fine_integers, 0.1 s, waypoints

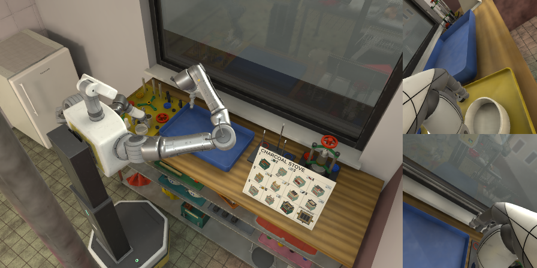R 534 -177 1254, 0 0 -100, 100 0 0, 104, tips 9 -10 133, 25 112 135, 7 113 135, -11 113 131. L 423 257 835, 12 8 -99, -55 83 0, 65, tips 9 5 134, 17 -104 137, 7 -47 80, -11 -43 71. Base. Camera -375 -1097 2407, 48 48 -74, 70 -71 -1
53356,-17746,125395,-22207,-22212,32,10370,876,-994,13308,2491,11224,13492,654,11268,13535,-1140,11307,13135,42346,25747,83545,-8630,28757,566,6470,945,526,13388,1669,-10438,13657,711,-4690,7995,-1109,-4300,7117,0,0,0

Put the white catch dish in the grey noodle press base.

53300,-17737,125337,-22210,-22215,10,10370,877,-993,13308,2491,11221,13493,655,11266,13535,-1140,11305,13136,41920,25610,81745,-8695,28810,626,6489,969,541,13387,1666,-10777,13553,703,-4709,7931,-1111,-4299,7126,0,0,-1
